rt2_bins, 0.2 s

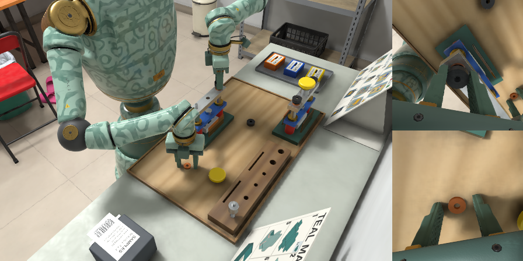R 433 -198 22, 1 0 -100, 87 50 1, 42. L 386 44 176, 0 0 -100, 64 -77 0, 28. Base. Camera 870 -676 822, -45 54 -71, 79 61 -4

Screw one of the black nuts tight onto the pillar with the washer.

0 128 128 128 128 128 128 157 128 128 128 128 128 50 255 128 128 128
